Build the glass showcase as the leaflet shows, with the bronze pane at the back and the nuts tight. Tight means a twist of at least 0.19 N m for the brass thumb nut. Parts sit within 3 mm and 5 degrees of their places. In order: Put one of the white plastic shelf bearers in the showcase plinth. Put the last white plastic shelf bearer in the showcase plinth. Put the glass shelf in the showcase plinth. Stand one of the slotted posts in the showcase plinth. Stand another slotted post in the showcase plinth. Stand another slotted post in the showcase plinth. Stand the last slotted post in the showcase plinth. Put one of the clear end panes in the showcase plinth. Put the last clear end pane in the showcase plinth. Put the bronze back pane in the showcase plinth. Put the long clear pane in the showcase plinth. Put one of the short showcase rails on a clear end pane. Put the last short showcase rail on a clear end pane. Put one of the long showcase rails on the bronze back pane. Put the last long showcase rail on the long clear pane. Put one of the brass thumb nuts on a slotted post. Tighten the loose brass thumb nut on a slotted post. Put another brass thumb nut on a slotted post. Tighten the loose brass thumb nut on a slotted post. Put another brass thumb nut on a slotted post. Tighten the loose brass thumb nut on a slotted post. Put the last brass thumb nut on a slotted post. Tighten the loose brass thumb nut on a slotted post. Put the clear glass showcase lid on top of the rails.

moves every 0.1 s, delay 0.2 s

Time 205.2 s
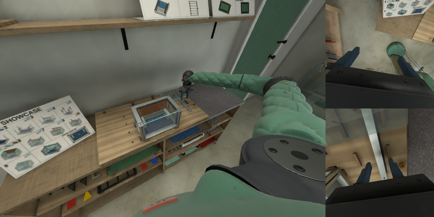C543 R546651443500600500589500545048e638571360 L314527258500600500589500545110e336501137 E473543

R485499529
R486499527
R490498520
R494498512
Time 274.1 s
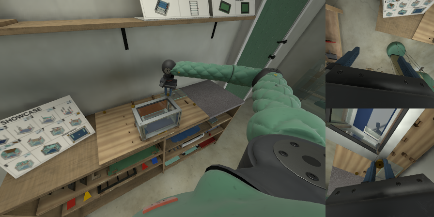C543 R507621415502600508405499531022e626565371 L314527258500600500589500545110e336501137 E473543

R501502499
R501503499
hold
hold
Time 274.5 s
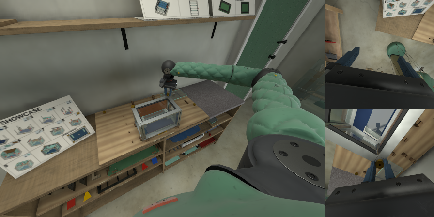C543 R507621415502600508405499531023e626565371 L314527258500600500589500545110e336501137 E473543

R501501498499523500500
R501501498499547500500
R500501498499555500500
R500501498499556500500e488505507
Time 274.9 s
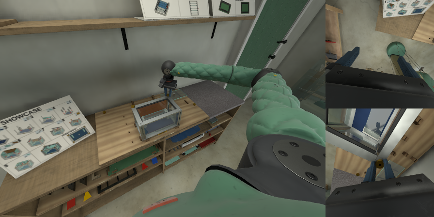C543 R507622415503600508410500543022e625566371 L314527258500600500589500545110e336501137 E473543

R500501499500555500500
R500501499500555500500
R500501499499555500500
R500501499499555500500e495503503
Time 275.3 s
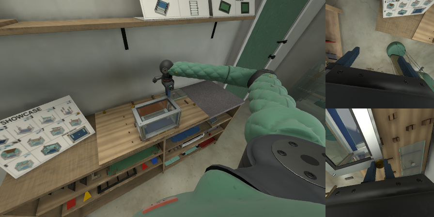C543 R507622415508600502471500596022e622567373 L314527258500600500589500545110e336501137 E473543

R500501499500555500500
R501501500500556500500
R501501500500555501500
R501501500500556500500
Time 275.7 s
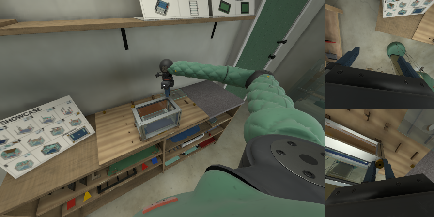C543 R507622415507600495552500586022e621569373 L314527258500600500589500545110e336501137 E473543

R501501500499555500500e503502498
R501501500500555500500
R502501500500555500500
R502501500500555500500
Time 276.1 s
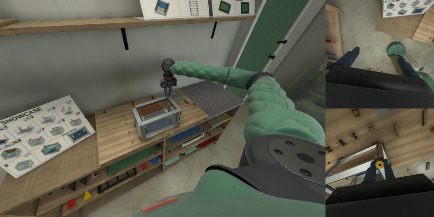C543 R507622415501600491598501520022e623570372 L314527258500600500589500545110e336501137 E473543

R502501499500554500500
R502501499500554500500e504501497
R502501499499553500500
R502501499499552500500
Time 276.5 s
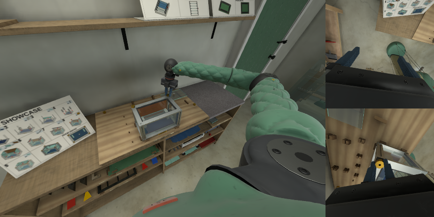C543 R507622415494600493581501441022e627571370 L314527258500600500589500545110e336501137 E473543

R502501499499541500500
R502501498500527500515
R502501498501498500512
R502501498503467499500e497497503
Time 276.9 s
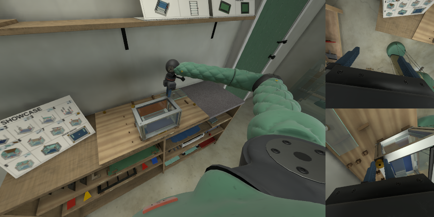C543 R507622415491600498521500402022e629571368 L314527258500600500589500545110e336501137 E473543

R502500498504452499500
R502498500504449500500
R502499500504449500500
R501499499504448500500
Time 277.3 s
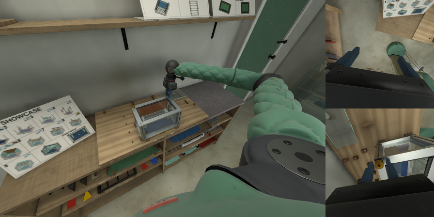C543 R507622415492600499553504415034e629570368 L314527258500600500589500545110e336501137 E473543

R501499499504449499500
R501499500504449499500e496497504
R501499500504449500500
R501498499503449500500
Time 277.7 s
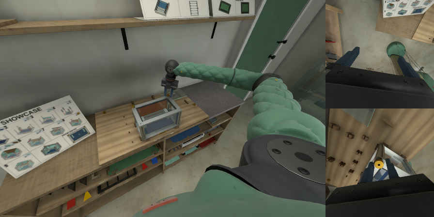C543 R507622415493600499597506478034e628570368 L314527258500600500589500545110e336501137 E473543

R501498499503449500500
R501498500503448500500
R502499500503449499500e495498504
R501499499503450499500
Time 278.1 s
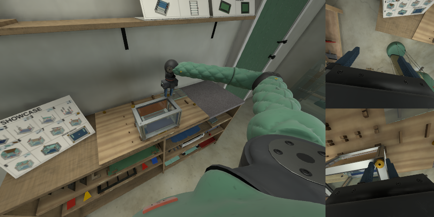C543 R507622415494600499584505554034e628569369 L314527258500600500589500545110e336501137 E473543

R501499499502450500500
R501499499502449500500
R501499500502449499500e495498504
R501499500502449499500
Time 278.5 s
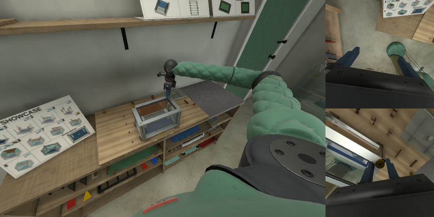C543 R507622415496600499522501598034e627568369 L314527258500600500589500545110e336501137 E473543

R501499499501448500500
R501499499501448500500
R501498500501449499500
R501499499501449499500e495498504
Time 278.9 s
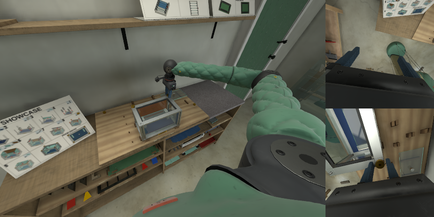C543 R507622415497600499446499584034e627567370 L314527258500600500589500545110e336501137 E473543

R501499499501449499500
R501498499501450499500
R501499499500467500500
R502499500500486500500
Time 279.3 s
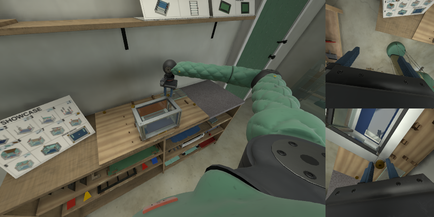C543 R507622415499600500402499522034e626566371 L314527258500600500589500545110e336501137 E473543

R502499500
hold
R501499499500502500466
R501499499500519500500
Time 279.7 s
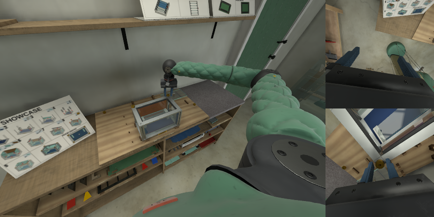C543 R507622415500600500400500491034e626566371 L314527258500600500589500545110e336501137 E473543

R501499500500541500500e498499502
R501499500500552500500
R501499500500555500500
R502499500500556500500
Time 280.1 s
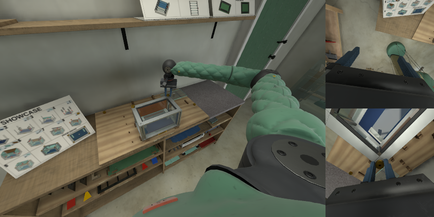C543 R507622415500600500402500522024e626566371 L314527258500600500589500545110e336501137 E473543

R502499499500555500500
R502499499500554500500
R502499499500555500500e495501503
R502499499500554500500
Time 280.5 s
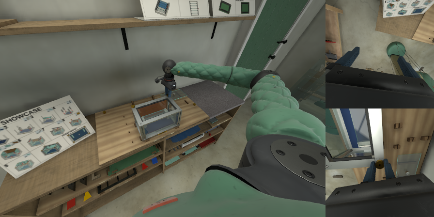C543 R507622415500600500451500587024e626568371 L314527258500600500589500545110e336501137 E473543

R502499499499554500500
R502499498499554500500
R502499498500555500500
R502499498499556500500e495501503
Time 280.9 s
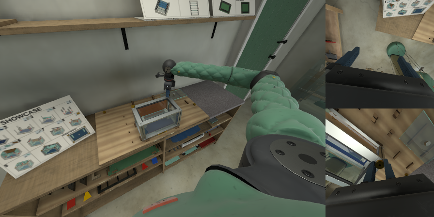C543 R507622415500600500531500595024e626568370 L314527258500600500589500545110e336501136 E473543

R502499498499555500500
R502499498499555500500
R502499498499554500500
R501499497499554500500
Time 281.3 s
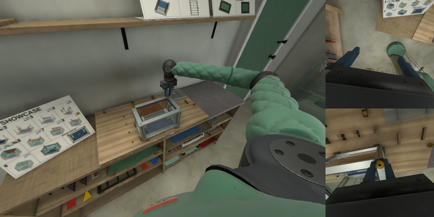C543 R507622415499600500592500540024e626569370 L314527258500600500589500545110e336501136 E473543

R501499497499554500500e497502502
R501499497499555500500
R501499498499555500500
R501499498499555500500
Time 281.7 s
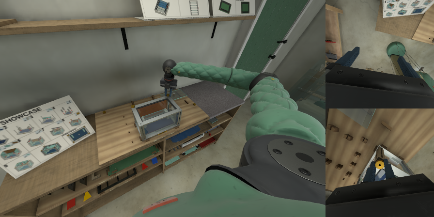C543 R507622415500600500592501460024e626570370 L314527258500600500589500545110e336501136 E473543

R500499498499554500500
R500499498499543500500e495502503
R500499498499529501514
R500499498499499501510
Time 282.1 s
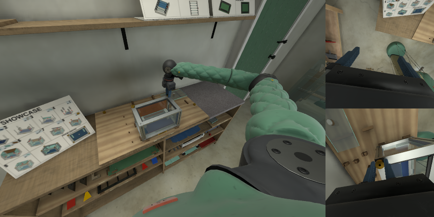C543 R507622415500600500532500405024e625572370 L314527258500600500589500545110e336501136 E473543

R500499498500468500500
R501499499500452500500
R501499500500448500500
R502499500500447500500e497497503
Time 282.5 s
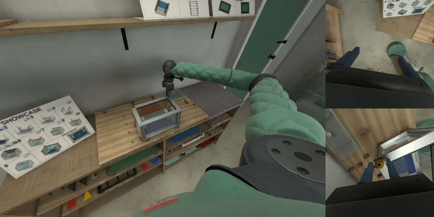C543 R507623415500600500531500405034e625572370 L314527258500600500589500545110e336501137 E473543

R502499499500448500500
R501498499500448501500
R501499499500448501500
R502499500501448500500e496497503
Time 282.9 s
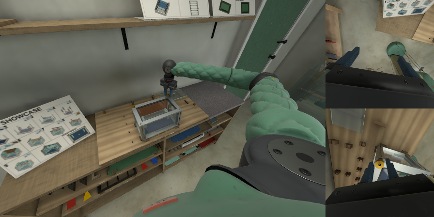C543 R507622415500600500589500454034e626570370 L314527258500600500589500545110e336501137 E473543

R501499499501450500500
R501498499500449500500
R501499499500449500500
R501499500500448501500
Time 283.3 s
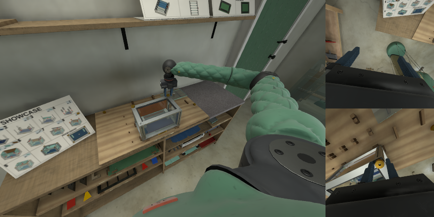C543 R507622415500600500595500531034e626569370 L314527258500600500589500545110e336501137 E473543

R502499500500449501500e497499502
R502499500500448500500
R501499499501449500500
R501499499501449501500e497499502
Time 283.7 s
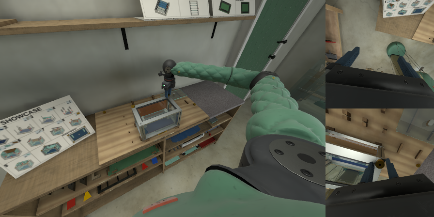C543 R507622415499600500546501589034e626569370 L314527258500600500589500545110e336501137 E473543

R501498499500448501500
R501498499500449500500
R501499499500448500500e497497503
R501499500500449500500
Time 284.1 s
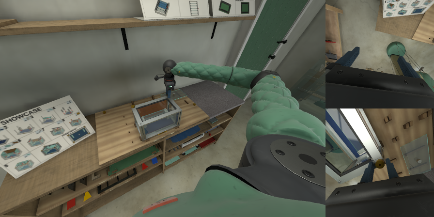C543 R507622415499600500470500595034e626568370 L314527258500600500589500545110e336501137 E473543

R502499500501449500500
R501499499501449500500
R501499499500450500500
R501499500500466500500
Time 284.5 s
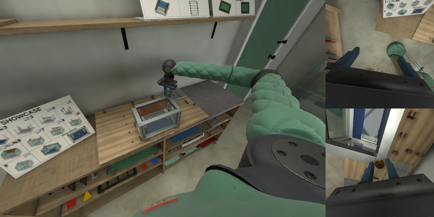C543 R507622415500600500411500546034e626566371 L314527258500600500589500545110e336501137 E473543

R502499500500486500500
hold
hold
R501499499500524501466
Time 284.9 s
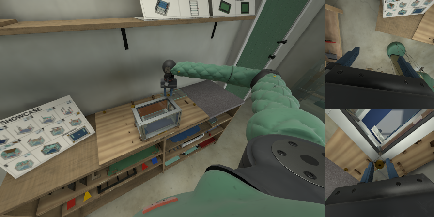C543 R507622415500600500400500497034e626567371 L314527258500600500589500545110e336501137 E473543

R501499499500547500500e496499503
R501499500499554500500
R501498500500555500500
R502498500500555500500
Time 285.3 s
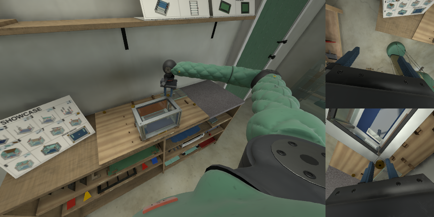C543 R507622415500600500405500531024e626566371 L314527258500600500589500545110e336501137 E473543

R502498499500555500500
R502498499500554500500
R502498499500554500500e497501502
R502498499499555500500
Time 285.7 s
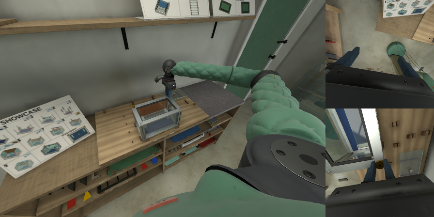C543 R507622415500600500460500592022e626567370 L314527258500600500589500545110e336501136 E473543

R502498499499555500500
R502498498499555500500
R502498498499555500500
R502498498499556500500e497502502
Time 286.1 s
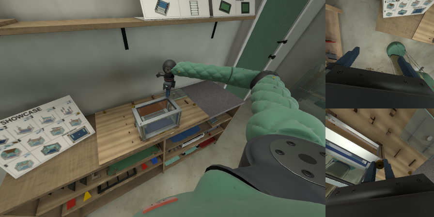C543 R507622415499600500541500591022e626568370 L314527258500600500589500545110e336501136 E473543

R502498498499555500500
R502498498499555500500
R501498497499554500500
R501498497499555500500e495502503
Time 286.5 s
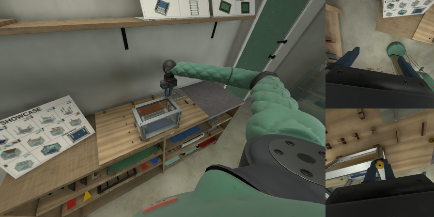C543 R507623415499600500595500531022e626569370 L314527258500600500589500545110e336501136 E473543

R501498497499555500500
R501498497499556500500
R501498498499555501500
R500498498499555501500e497503502
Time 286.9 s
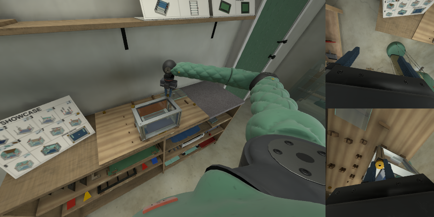C543 R507623415500600501587500451022e626570370 L314527258500600500589500545110e336501136 E473543

R500498498499552501500
R500498498499538500500
R500498498499519500514
R500498498499488501512
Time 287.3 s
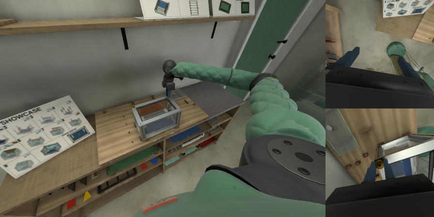C543 R507622415500600500524501403022e626571370 L314527258500600500589500545110e336501136 E473543

R500498498500461501500
R501499499500450500500
R501500500500448500500e495496504
R502500500500448500500
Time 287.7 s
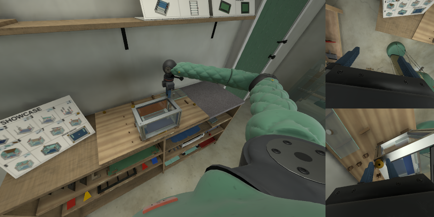C543 R507622415499600500535500406034e626572370 L314527258500600500589500545110e336501137 E473543

R502498500500449500500
R501499499500448500500
R501499499500448501500
R502499499500448501500
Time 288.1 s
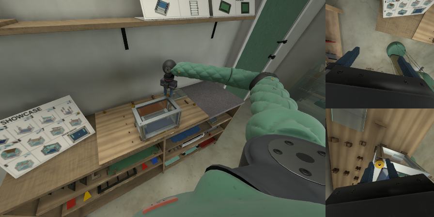C543 R507622415500600500591500458034e625570370 L314527258500600500589500545110e336501137 E473543

R502499499501449501500e497498502
R501499499501449500500
R501498500501448500500
R501499500500448500500
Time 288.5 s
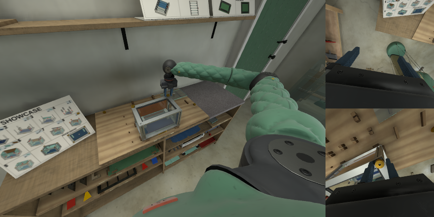C543 R507623415499600500594501534034e626570370 L314527258500600500589500545110e336501137 E473543

R501499500500449500500e497497503
R501499499500449501500
R502498499500449501500
R502499499500449500500
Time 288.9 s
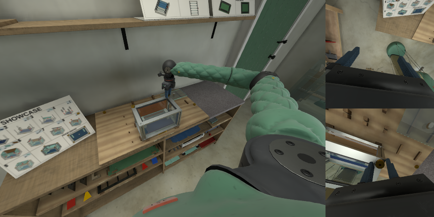C543 R507623415500600500542500591034e626568371 L314527258500600500589500545110e336501137 E473543

R501499500501448500500
R501499500501448500500e496497503
R501499499500449500500
R501499499500448500500
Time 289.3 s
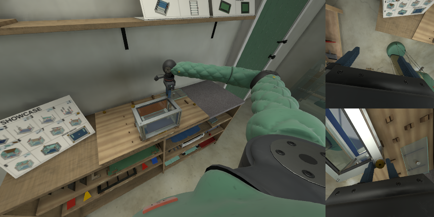C543 R507622415500600500465500594034e626568371 L314526258500600500589500545110e336501137 E473543

R501499499500448501500
R501498500500448501500
R502498500500452500500e496498503
R502499499500470500500
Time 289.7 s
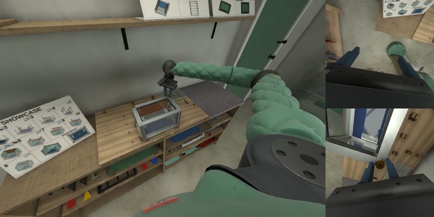C543 R507623415499600500409499542034e626567371 L314527258500600500589500545110e336501137 E473543

R501499499500490500500
hold
hold
R501499500500523500466
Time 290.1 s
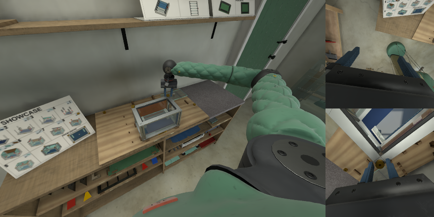C543 R507623415499600499400499497034e626566371 L314527258500600500589500545110e336501137 E473543

R501499500500546500500
R502499499500555500500
R502499499500555500500e497501502
R501499499500554500500
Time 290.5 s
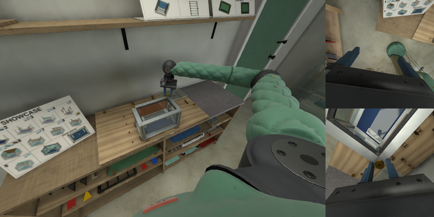C543 R507623415500600500405500531031e626567371 L314527258500600500589500545110e336501137 E473543

R501499499500555500500
R501499499500554500500
R502499499499556500500e497502502
R502499499499555500500
